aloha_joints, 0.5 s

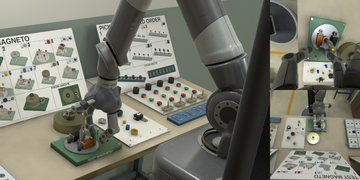R joints -18 27 -18 128 15 26 -28, 500 20 66, 9 0 -100, 99 8 9, 21, tips 0 -22 176, 30 124 157, 0 22 178, -30 122 160. Torso joints 789. Camera -412 871 778, 62 -68 -40, -70 -71 11
[-0.322, 0.475, -0.307, 2.227, 0.257, 0.452, -0.486, 0.14, 0.000, -0.022, 0.176, 0.030, 0.124, 0.157, 0.000, 0.022, 0.178, -0.030, 0.122, 0.160, 0.789]

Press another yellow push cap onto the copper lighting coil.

[-0.259, 0.474, -0.333, 2.150, 0.196, 0.570, -0.545, 0.11, 0.000, -0.023, 0.176, 0.030, 0.124, 0.157, 0.000, 0.019, 0.178, -0.030, 0.125, 0.157, 0.789]
